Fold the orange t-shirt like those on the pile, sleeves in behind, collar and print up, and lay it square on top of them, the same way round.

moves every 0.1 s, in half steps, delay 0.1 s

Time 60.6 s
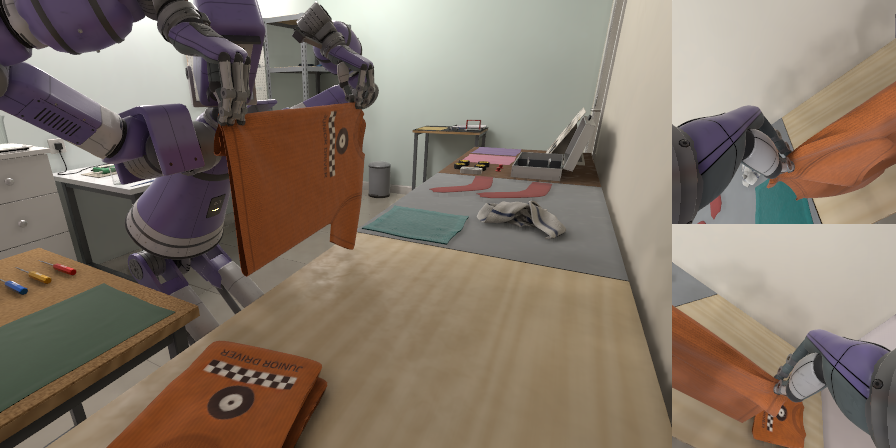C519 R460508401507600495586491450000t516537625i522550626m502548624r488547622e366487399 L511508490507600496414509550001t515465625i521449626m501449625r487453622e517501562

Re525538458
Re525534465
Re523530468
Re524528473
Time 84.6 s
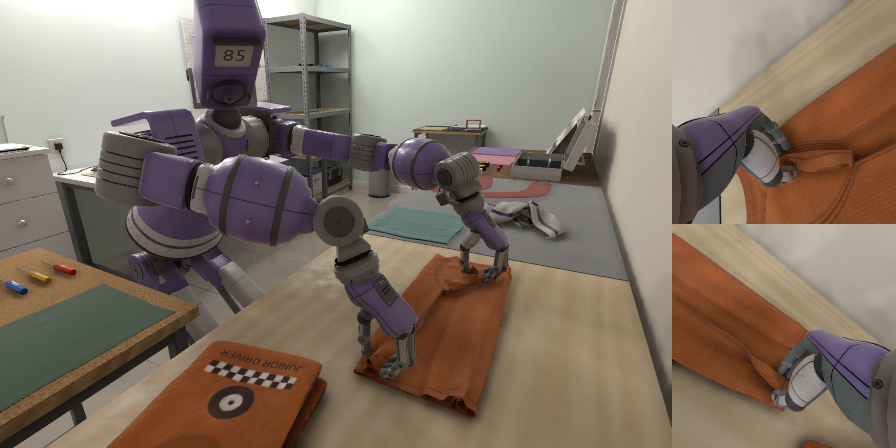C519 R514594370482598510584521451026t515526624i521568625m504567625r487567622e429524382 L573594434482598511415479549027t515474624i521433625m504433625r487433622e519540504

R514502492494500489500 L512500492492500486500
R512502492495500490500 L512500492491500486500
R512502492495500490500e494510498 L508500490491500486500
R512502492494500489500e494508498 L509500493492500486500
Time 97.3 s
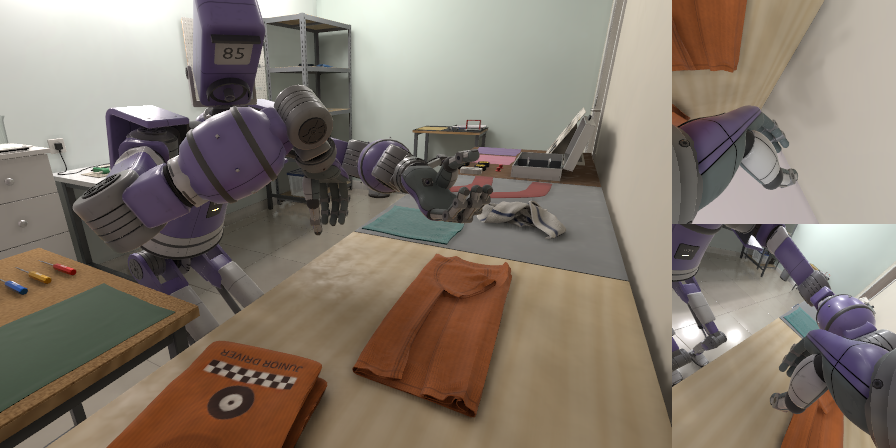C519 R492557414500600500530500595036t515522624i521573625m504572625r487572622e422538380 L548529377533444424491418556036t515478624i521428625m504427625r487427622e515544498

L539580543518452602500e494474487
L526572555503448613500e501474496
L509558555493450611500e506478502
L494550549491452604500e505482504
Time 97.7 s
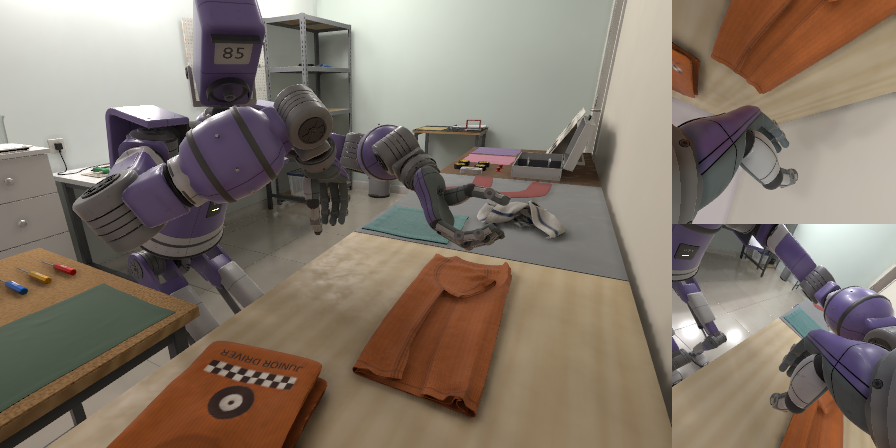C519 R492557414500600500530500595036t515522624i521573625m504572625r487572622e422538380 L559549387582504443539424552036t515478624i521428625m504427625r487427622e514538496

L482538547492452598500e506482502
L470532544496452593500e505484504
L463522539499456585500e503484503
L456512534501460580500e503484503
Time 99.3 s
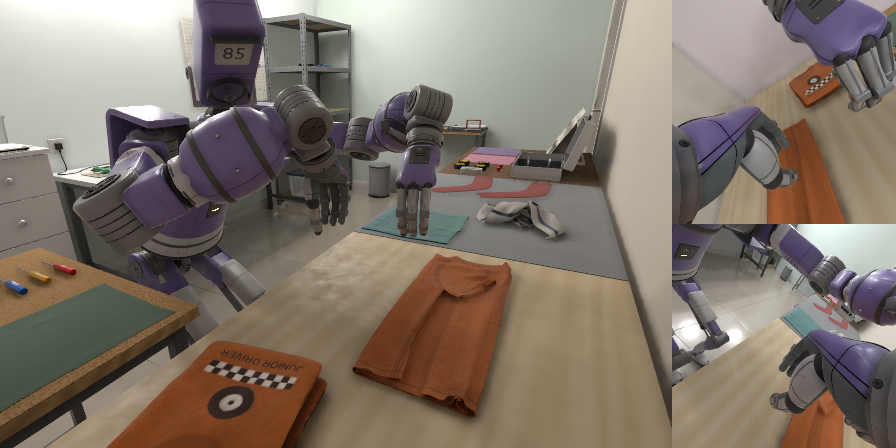C519 R492557414500600500530500595036t515522624i521573625m504572625r487572622e422538380 L530557411500600500531500595036t515478624i521428625m504427625r487427622e516531499

hold
hold
B505500496
B517501488
B533501477
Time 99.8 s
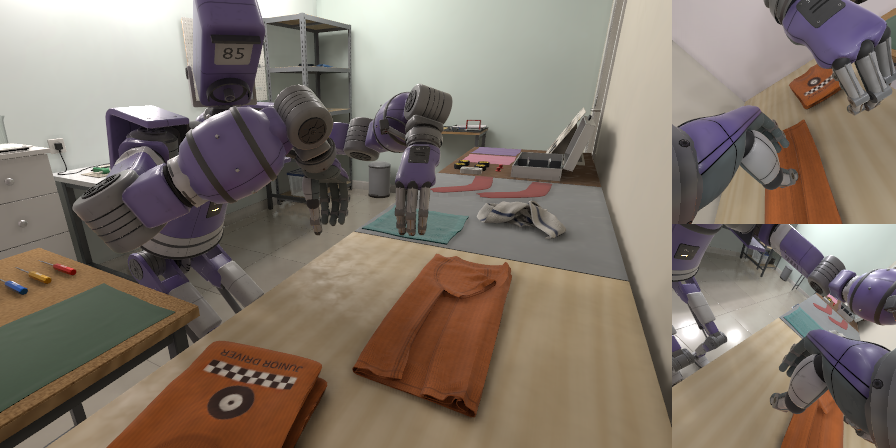C519 R492556413500600500531500595036t515522624i521573625m504572625r487572622e423538378 L530556410500600499531500595036t515478624i521428625m504427625r487427622e519531496

B547501468
R506504496 B557500461
L503502497502500501500 B561500458
B559500459
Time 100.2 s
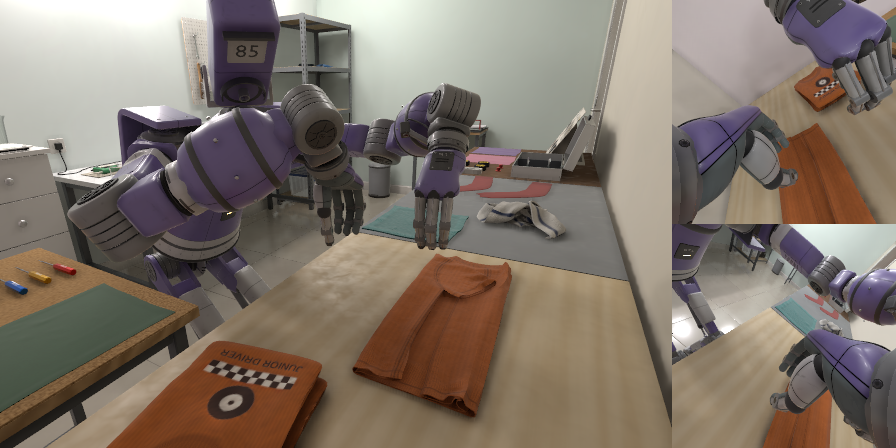C519 R500556396500600500540500592036t515522624i521573625m504572625r487572622e428538366 L538557388500600500540500592036t515478624i521428625m504427625r487427622e535531473

B553500463
B542500471
L494496504 B529500479
B512500491
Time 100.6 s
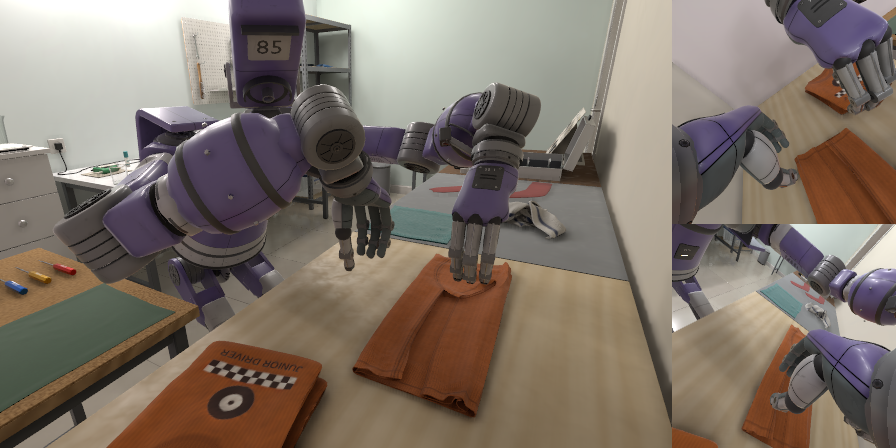C519 R507557375500600500549500587036t515522624i521573625m504572625r487572622e431538355 L544557364500600500549500587036t515478624i521428625m504427625r487427622e548531452

hold
hold
hold
hold
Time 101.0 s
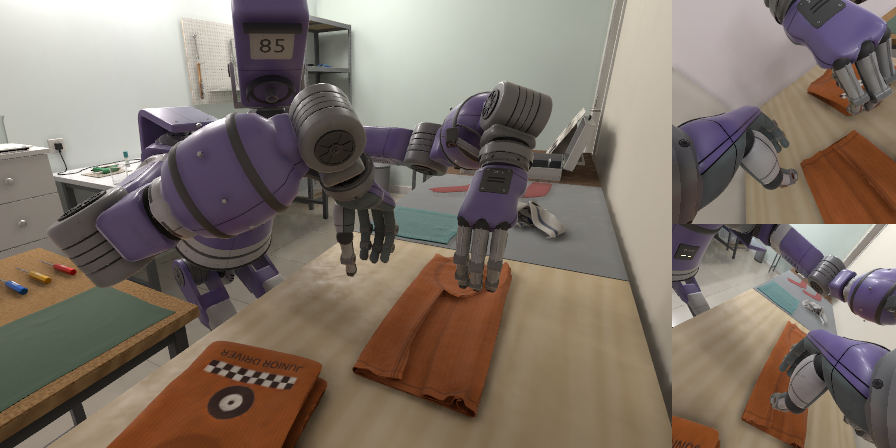C519 R506556374500600500550500587036t515522624i521573625m504572625r487572622e431538355 L543556363500600500550500587036t515478624i521428625m504427625r487427622e548531451

hold
hold
R502514501 L499514497
R503530499 L500530494
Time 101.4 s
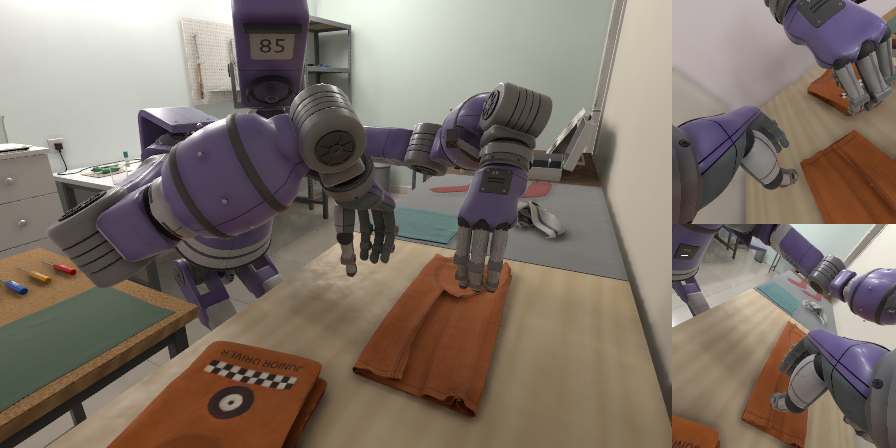C519 R506557374500600500550500587036t515522624i521573625m504572625r487572622e431539355 L543557363500600500550500587036t515478624i521428625m504427625r487427622e548531451

R504542500 L502542490
R504548500 L500548489
R506556500 L498556488
R507560498 L501560487
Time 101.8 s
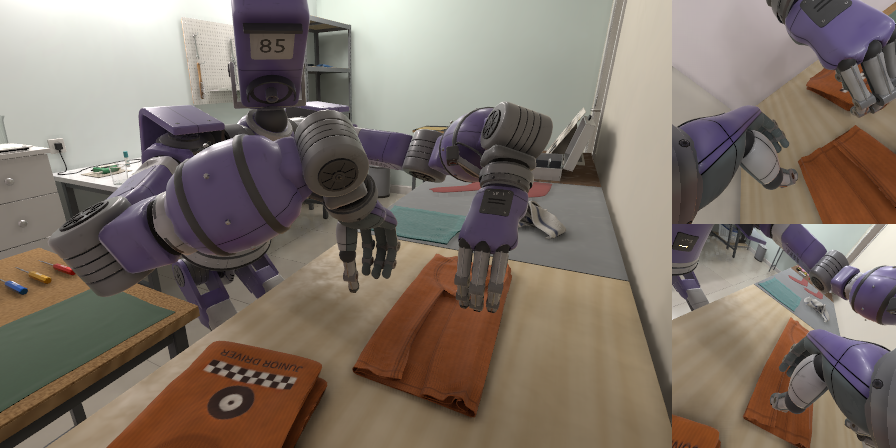C519 R507566374500600500550500587036t515522624i521573625m504572625r487572622e430543355 L543566361500600500550500587036t515478624i521428625m504427625r487427622e547536450

R506564500 L501564486
R506564500 L501564486
R506562500e496520505 L499562487
R509562499e499516504 L499562487
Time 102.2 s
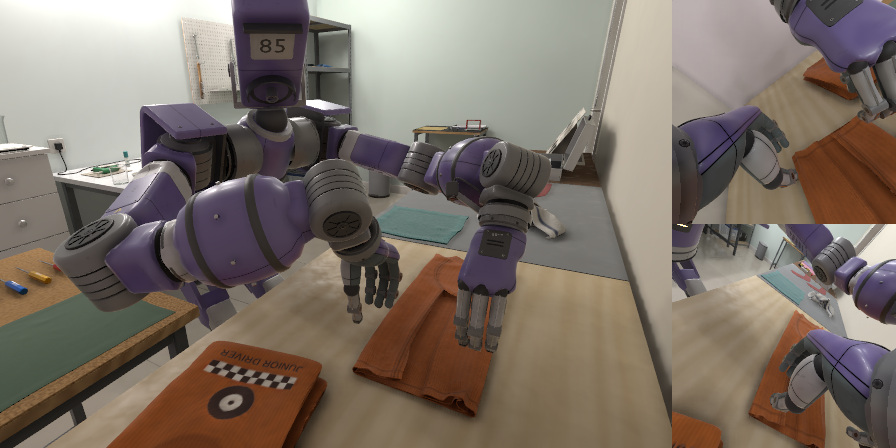C519 R509579374500600500550500587036t515522624i521573625m504572625r487572622e429549357 L544579358500600500550500587036t515478624i521428625m504427625r487427622e544542448

R507556498e500518504 L501556487
R504552500 L500552489
R504542500 L502544490e487506490
R502536501 L501536492e488500491
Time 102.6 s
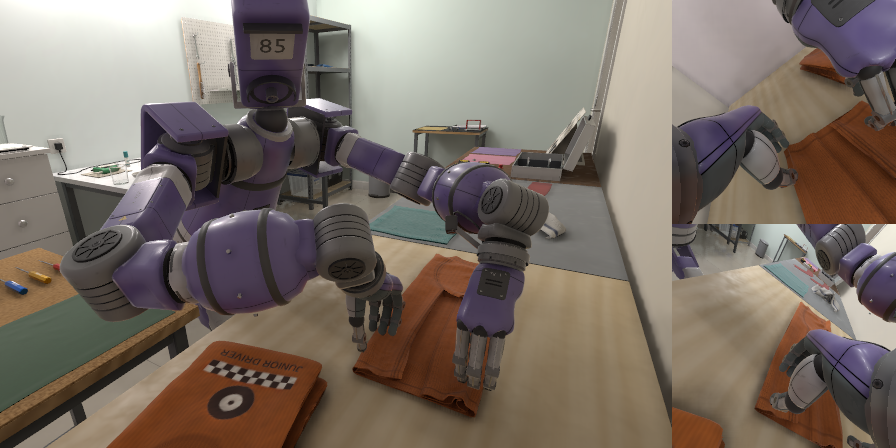C519 R510589374500600500550500587036t515522624i521573625m504572625r487572622e429552357 L543589356500600500550500587036t515478624i521428625m504427625r487427622e541545446

R502522501 L501520496e495498496
hold
L500500500
hold
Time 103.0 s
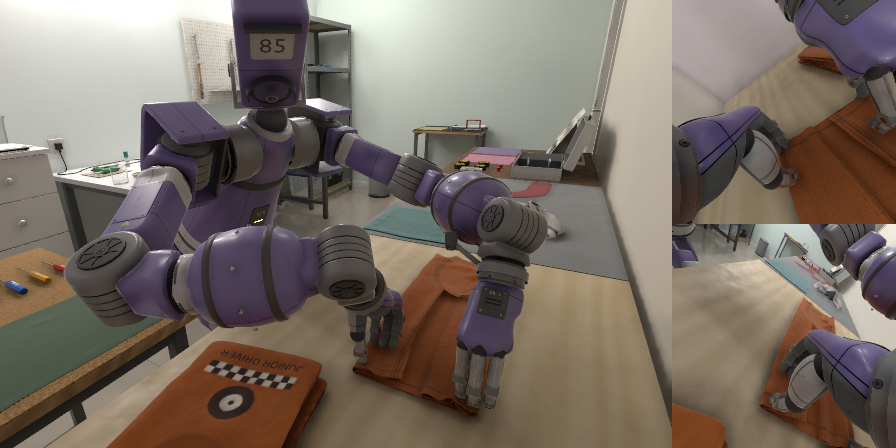C519 R510594374500600500550500587036t515522624i521573625m504572625r487572622e429554358 L544594355500600500550500587036t515478624i521428625m504427625r487427622e539545445

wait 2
R500500500
R500504500 L500504500
R500506500 L500506500
R500508500 L500508500
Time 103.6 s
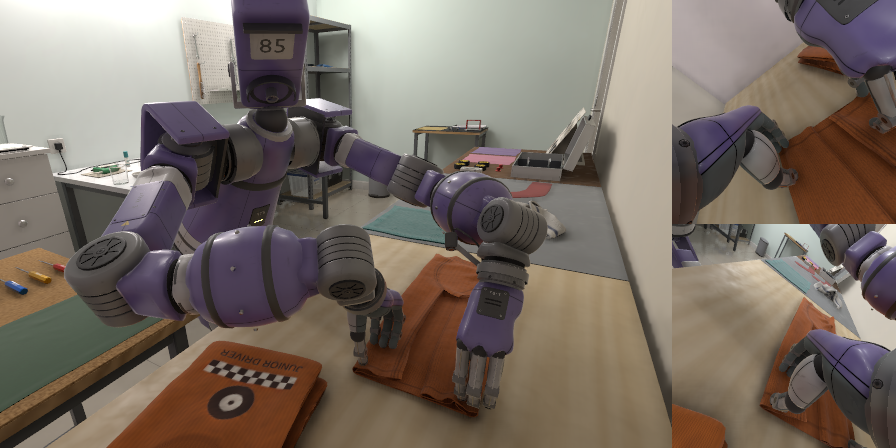C519 R510595374500600500550500587036t515522624i521573625m504572625r487572622e429554358 L544595355500600500550500587036t515478624i521428625m504427625r487427622e539546445

R500508500 L500506500
R500508500 L500506500
R500506500 L500506500
R500506500 L500508500
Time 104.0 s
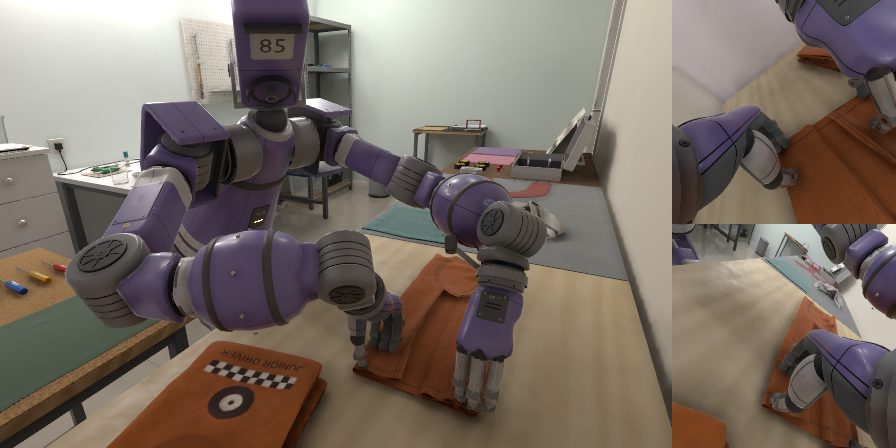C519 R510596374500600500550500587036t515522624i521572625m504572625r487572622e429555358 L544596355500600500550500587036t515478624i521428625m504427625r487427622e539546445

R500506500 L500508500
R500508500i501500500 L500508500
R500508500 L500506500
R500508500 L500508500
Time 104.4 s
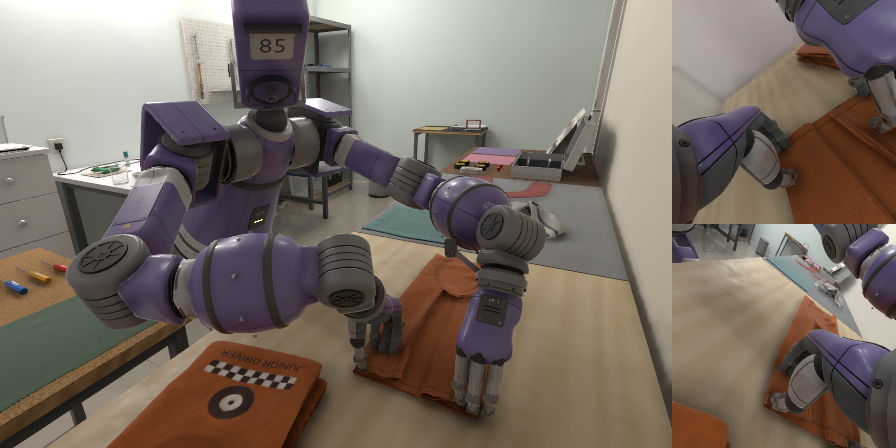C519 R510598374500600500550500587035t515522624i521572625m504572625r487572622e429555358 L544597355500600500550500587036t515478624i521428625m504427625r487427622e539547445

hold
R500506500
Rt500499501 Li500499501
hold
Ri500501501m500501501
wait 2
R500508500t500505500i500495500m500495500r500495500 Lt500496500i500505500m500505500r500506500
R501506503i500493500 L503508503
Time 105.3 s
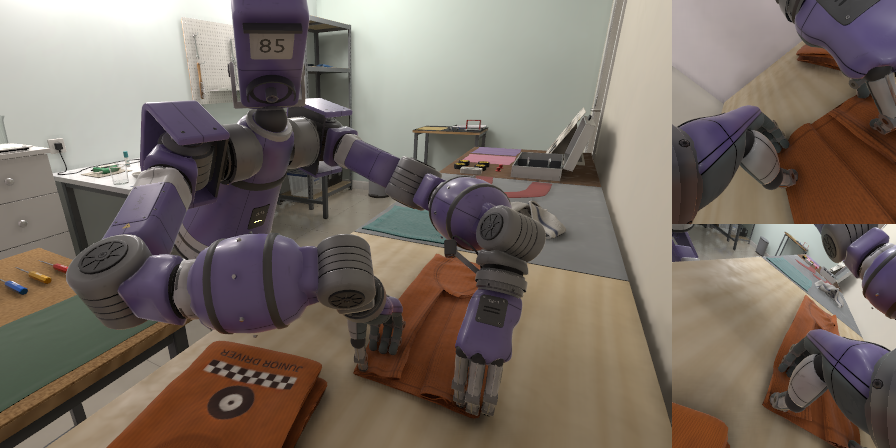C519 R510598374501600500550500587034t515522625i521571626m504571625r487572622e429555358 L543597355500600500550500587036t515479624i521429626m504428625r487427622e538547445

R503506503t500506500i500493500m500495500r500494500 L504508506t500496500i500506500m500505500r500506500
R505508504t500506500i500493500m500495500r500494500 L505508509t500496500i500506500m500505500r500506500
R502506505t500506500i500493500m500495500r500494500 L505508509i500506499m500505500r500506500
R502506505t500506499i500492499m500495500r500494500 L508508507t500497500i500507499m500505500r500506500
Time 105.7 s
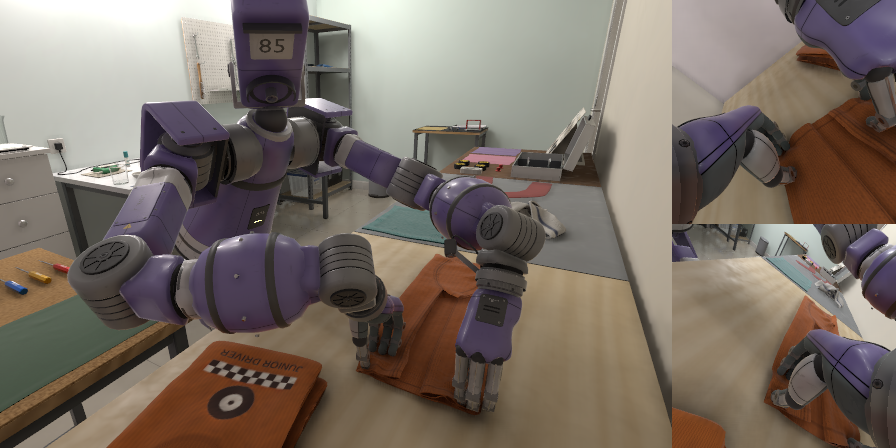C519 R511598375501600500550500587023t515526625i521564626m504566625r487565622e429556359 L544597355500600499550501587026t515474624i521433626m504434625r487435622e539547446

R503508503t500507499i500492499m500495500r500494500 L508508507t500496500i500506500m500505500r500506500
R502506505t500506499i500492499m500495500r500494500 L506508507m500505500r500506500
R502506505t500505500m500495500r500494500 L505508509t500496500i500505500m500505500r500506499
R502508505t500505500i499494500m500495500r500494500 L505508509t500496500i500506500m500505500r500506499
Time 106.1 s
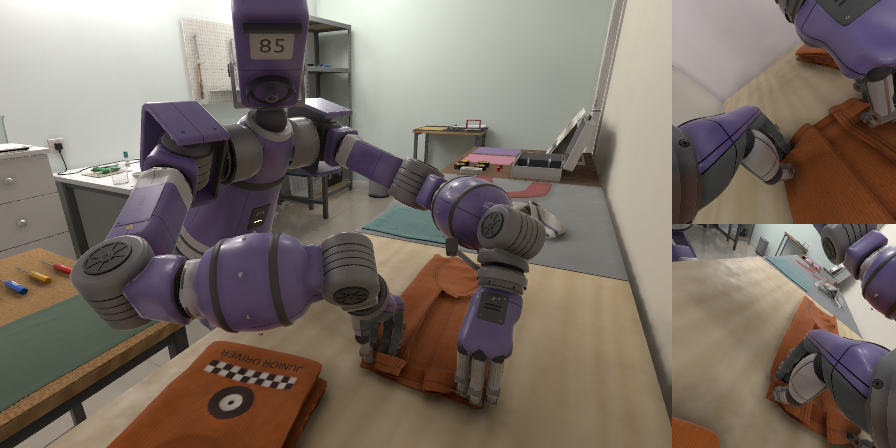C519 R512598376501600500550500587011t515532624i522556626m504559625r487557622e430556359 L544597357500600499550501587015t515470624i521439626m504440625r487443622e541548447

R502506505t500506500i499494499m500495500r500494500 L507508509t500496500i500506500m500505500r500506500
R502506505t501502500i500493499m500495500r500494500 L506510507t500496500i500507499m500505500r500505500
R503508503t501502499m500494500r500495499 L506510507t500495500i500508499m500505500r500505500
Rm500494500 Lt500494500i500502499m500505500
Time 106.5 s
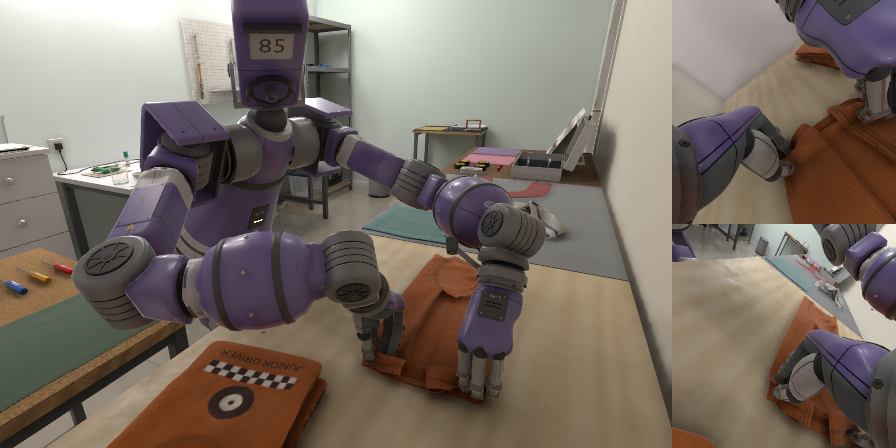C519 R512597377501600500550500587005t514531626i521550626m504553626r487549622e431556359 L545597358500600499550501587006t515466625i521445626m504447626r487451622e542549448

R500506500t501506498m500496499 Lt500493500m500506500
Rt502521494i499492497m500496497 Lt500492499m500505499
Rt504535487i498484493m501493495 Lt501483494i499513496m500505497
Rt506543480i497479489m501490494 Lt503470486i498522492m501509494
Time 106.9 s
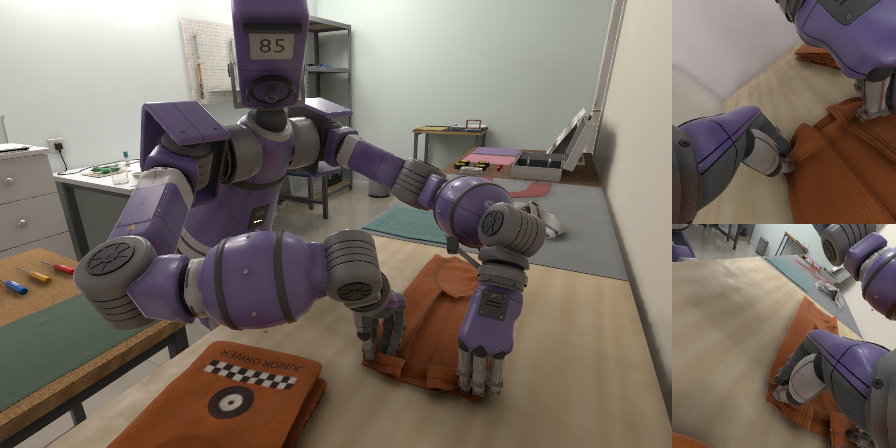C519 R512598378501600500550500587001t514532625i522548625m504550625r487547621e431556359 L545597358500600499550501587002t515464626i521444626m504450627r487453622e542549449

Rt506542479i497478488 Lt505460478i497528488m501513492
hold
hold
hold
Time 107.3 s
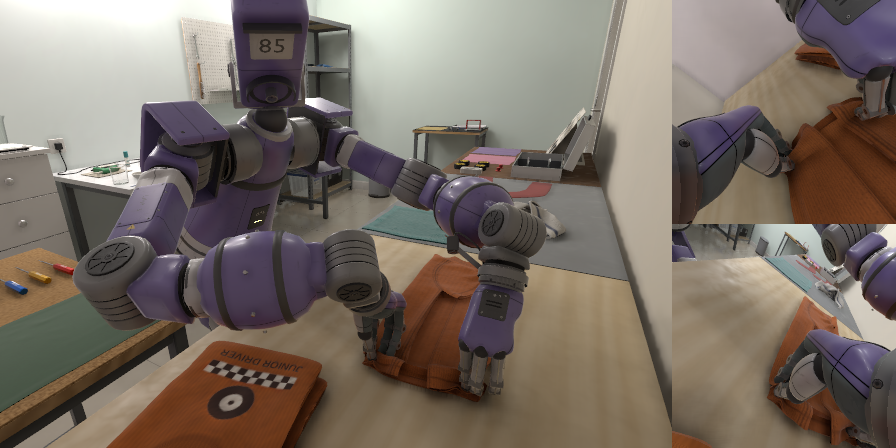C519 R512598378500600500550500587000t513535625i521548625m503550625r487547621e431556359 L545597358500600500550500587000t516464625i522448626m507450626r487453622e542549449

R502496501 L503498503
R505482504 L505486509
R505470509 L508472512
R506460513501502503500 L508462512
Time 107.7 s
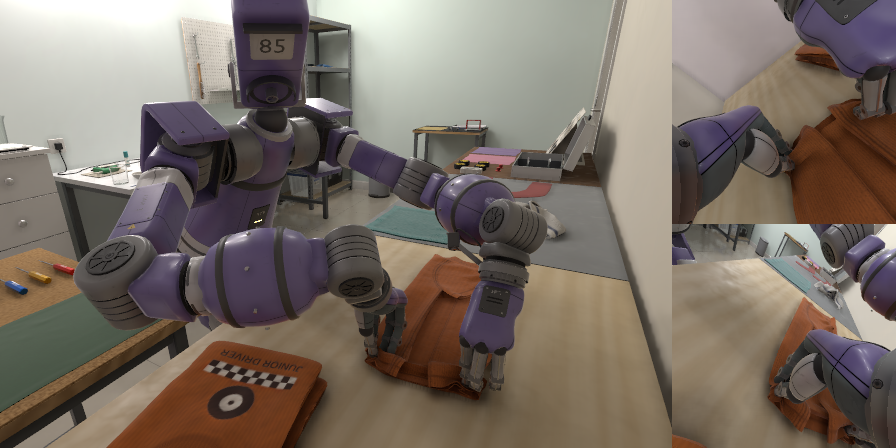C519 R513594378500600500550500587000t513535625i521548625m502550625r487547621e431555358 L546595360500600500550500587000t516463625i522447626m507450626r487453622e544548450

R507456516 L508456514
R509456516 L511456517
R511460517 L511458517502502501500
R511460517 L511462517
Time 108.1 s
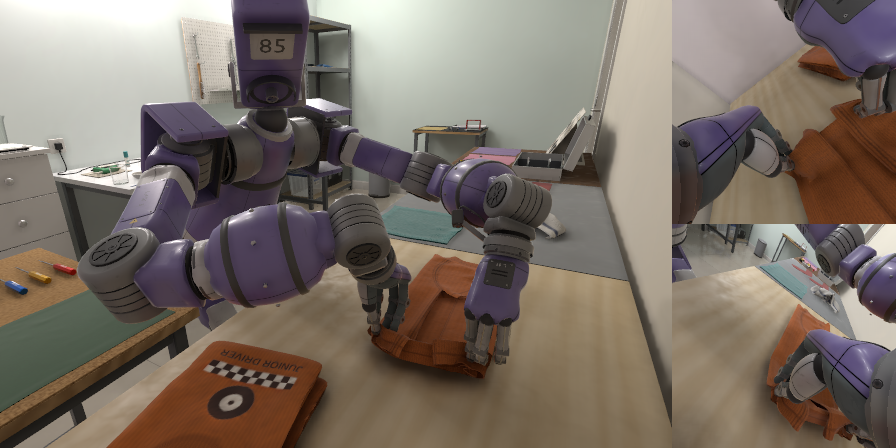C519 R515585382499600500550500586000t513536625i521548625m502550625r487547621e434552358 L548586363500600500550500587000t516463625i522447626m507450626r487453622e548545453

R509466516 L509468516
R508474514 L509474514
R505488509 L505486509
R501496503
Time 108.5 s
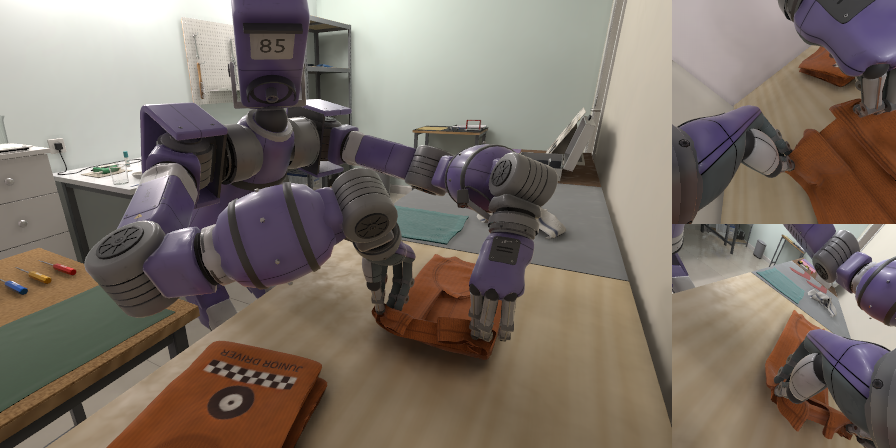C519 R516580385499600500550500586000t513536625i521548625m502550625r487547621e437550358 L550580366500600501551499586000t516463625i522447626m507450626r487453622e550543456

hold
L500500500
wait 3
R504490506 L504490506
R508480514 L508482512
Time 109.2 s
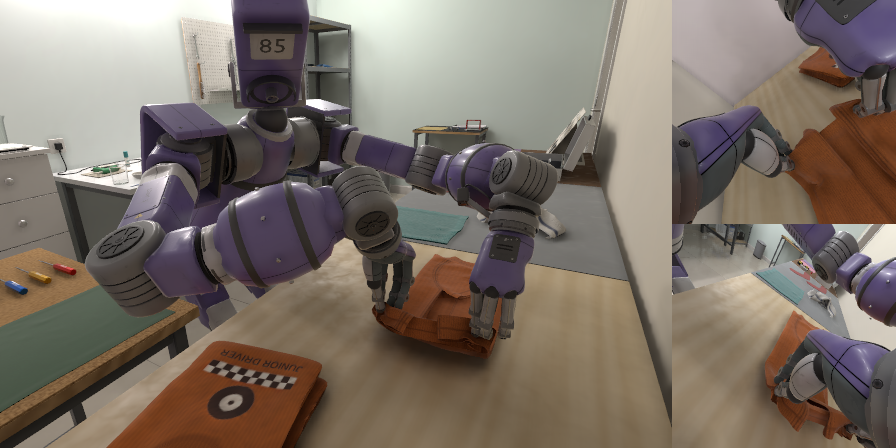C519 R516579385499600501551500586000t513536625i521548625m502550625r487547621e437550358 L550580366500600501551499586000t516463625i522447626m507450626r487453622e551542456

R512474520 L512474518
R513474522 L511474521
R514472525e518482498 L513470522500498500500
R514472525 L514472525e520484525
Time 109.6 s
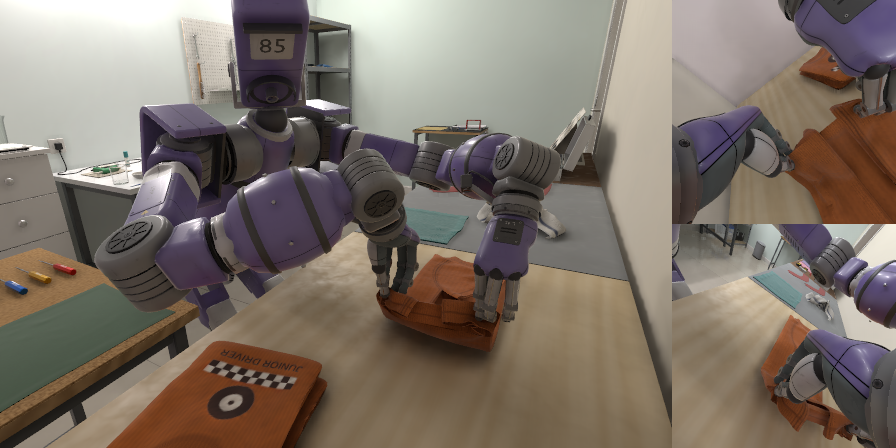C519 R519574389499600500551500586000t513536625i521548625m502550625r487547621e441548358 L552574370500600501550499587000t516463625i522447626m507450626r487453622e554541459

R515472527499498497500 L515470527
R518472531 L516470530
R520472531 L519474533
R521476534 L523474535
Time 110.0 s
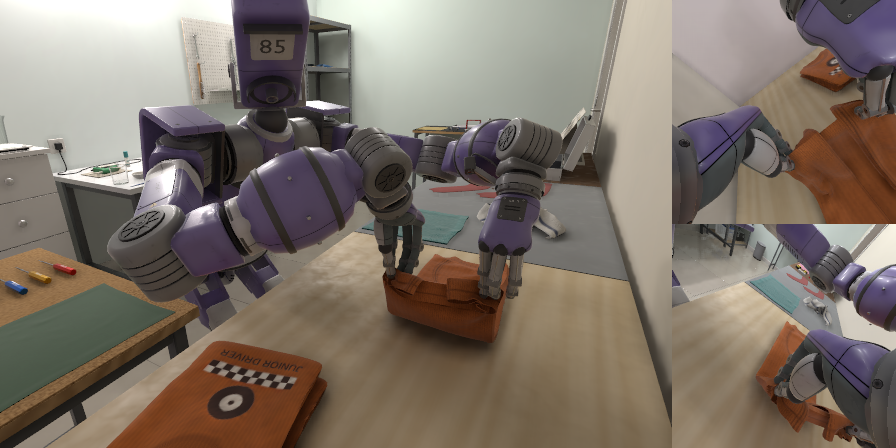C519 R522568395500600500550500587000t513536625i521548625m502550625r487547621e446545358 L556568376500600500550499587000t516463625i522447626m507450626r487453622e558538465

R522478537 L522478537
R524480542 L523480539
R525482546 L526482544500500500500
R528484550 L529482548
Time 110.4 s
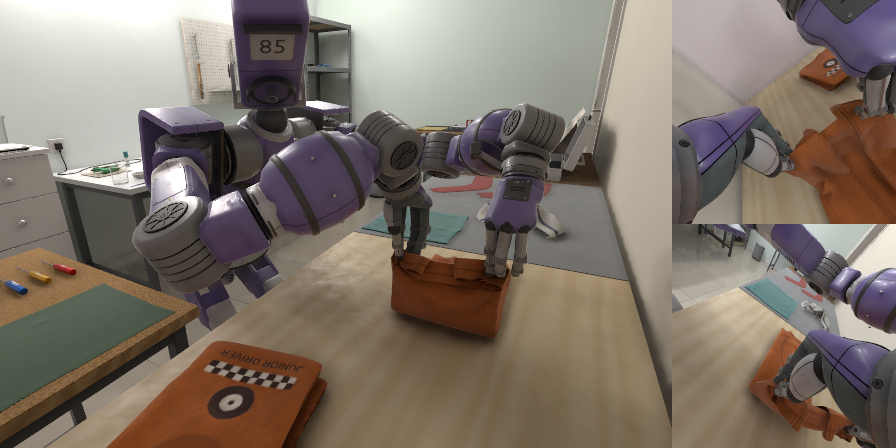C519 R527564404500600500550500587000t513536625i521548625m502550625r487547621e453543360 L561564385500600500550500587000t516463625i522447626m507450626r487453622e561537472

R528484550 L528484550
R530486550 L529488552
R531490553 L530490555
R531494553e540486520 L531494553e514498546
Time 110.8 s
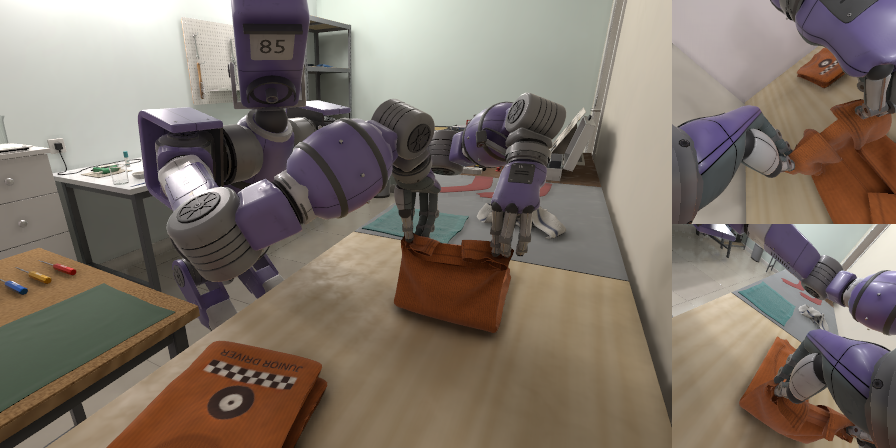C519 R532561413500600500550500587000t513536625i521548625m502550625r487547621e460541363 L566561394500600500550500587000t516463625i522447626m507450626r487453622e564537479

R531498553 L531500553e513496550
R532502555 L532504555e511502549
R530510555 L532510555
R530516555 L530514555
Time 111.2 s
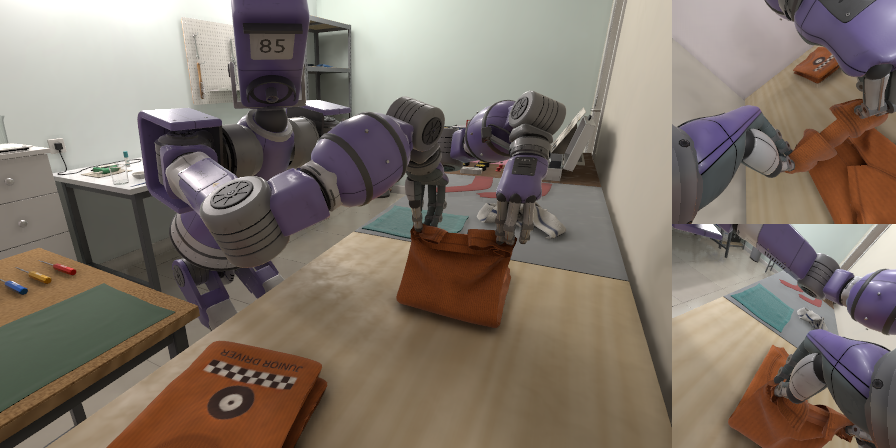C519 R540561426500600500550500587000t513536625i521548625m502550625r487547621e471539369 L573561407500600500550500587000t516463625i522447626m507450626r487453622e567538492

R530520555 L531518553
R529522552 L530522550
R527524551 L530524550
R527524547 L527524547
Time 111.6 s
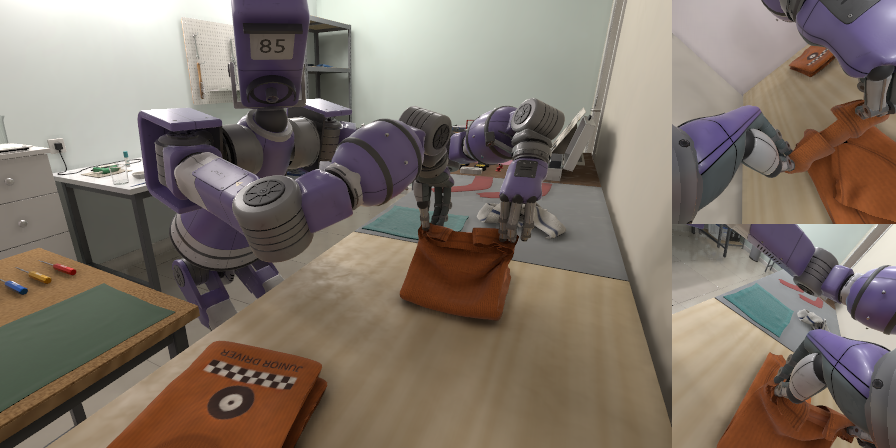C519 R545565436500600500550500587000t513536625i521548625m502550625r487547621e477540374 L579565417500600500550500587000t516463625i522447626m507450626r487453622e567540499

R526526544 L524526544
R523528541 L523530541
R521532540 L521534540
R520536536 L520534536
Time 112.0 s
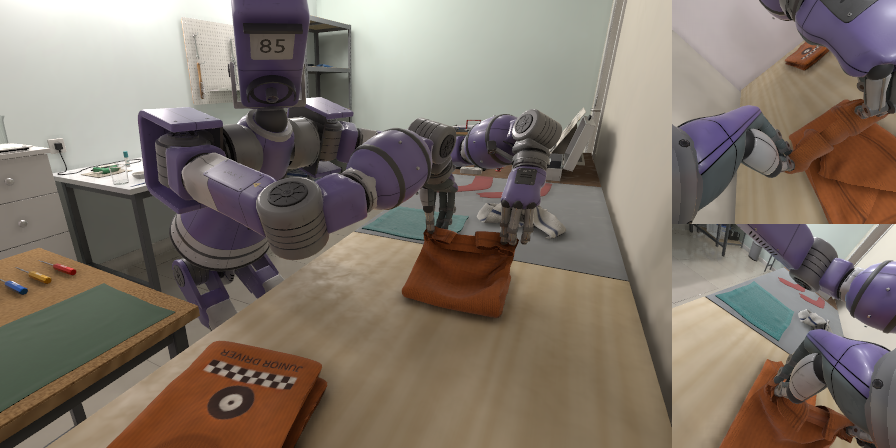C519 R551572446500600500550500587000t513536625i521548625m502550625r487547621e484544382 L584572427500600500550500587000t516463625i522447626m507450626r487453622e567544508

R518538535 L519538533
R516538530e514510520 L518538531e495506528
R514538529 L516538530
R516534526 L515534527
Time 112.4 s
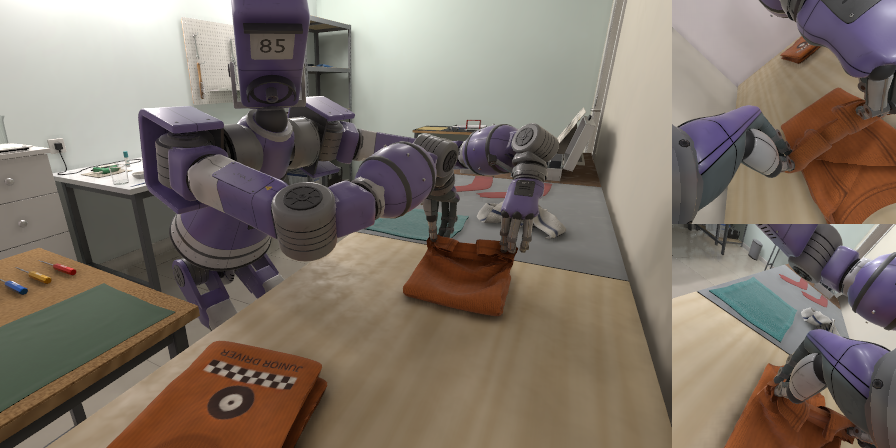C519 R554580453500600500550500587000t513536625i521548625m502550625r487547621e487546387 L588580434500600500550500587000t516463625i522447626m507450626r487453622e566546514

R514532525e512504518 L512534524
R511532521e511492511 L513532522
R509528521e510484508 L510528519
R511528517e511486511 L510528519
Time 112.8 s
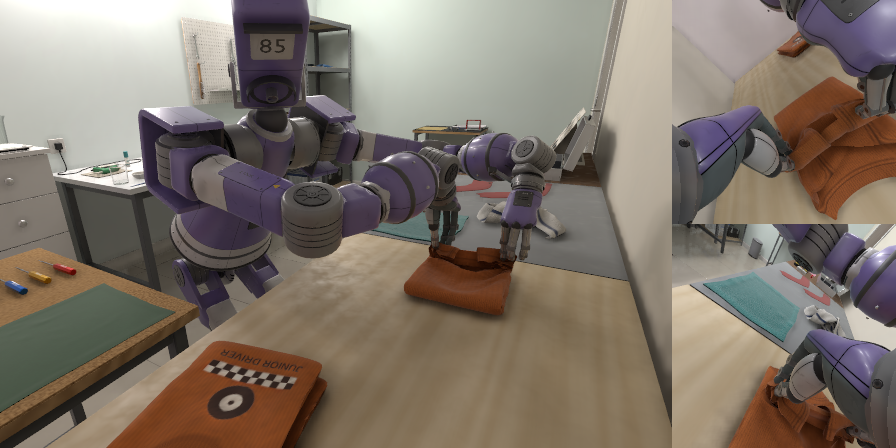C519 R556586457500600500550500587000t513536625i521548625m502550625r487547621e489546390 L590586438500600500550500587000t516463625i522447626m507450626r487453622e565547517

R509524514e508496512 L509526516
R506522513e506506511 L508522514
R503514508 L503514508
R501506503
